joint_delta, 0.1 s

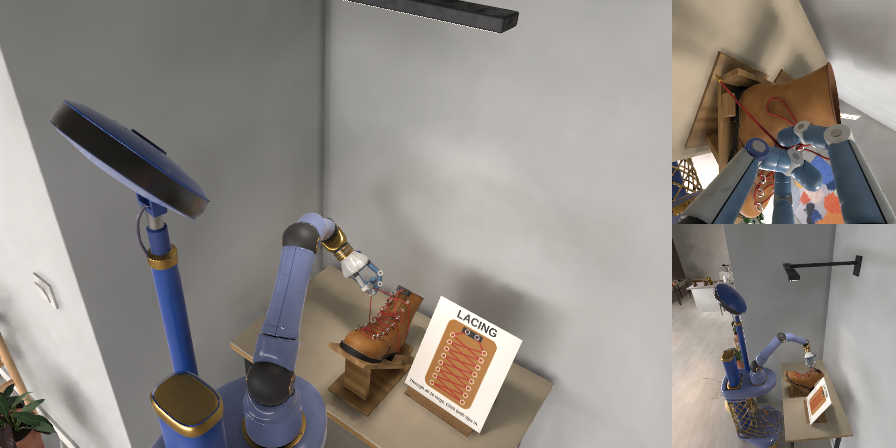R joints -25 45 1 81 133 -79 -47, 575 51 1025, 9 -74 -66, 1 -67 75, 10, tips 0 27 98, 4 -1 131, -8 3 132. Torso joints 580. Base. Camera -517 -618 2174, 65 50 -57, 62 -79 2

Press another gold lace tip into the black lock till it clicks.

R516470511509516505479496t500500500i494499496m505499497 B500500500
